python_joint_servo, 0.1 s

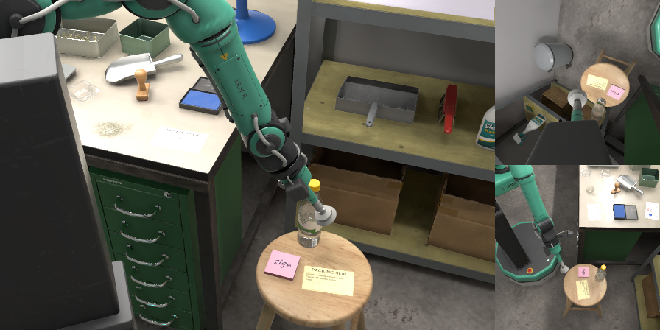R joints 90 32 40 86 1 -8 103, 58 -528 779, 0 -49 -87, 24 85 -48, 40. Torso joints 709. Camera -623 -161 1571, 72 -22 -66, -29 -96 0
arm.servo_j([1.573, 0.562, 0.698, 1.505, 0.012, -0.138, 1.800])
arm.gripper.move(0.040)
torso.move(0.709)

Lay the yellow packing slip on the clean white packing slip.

arm.servo_j([1.542, 0.654, 0.695, 1.433, 0.050, -0.158, 1.624])
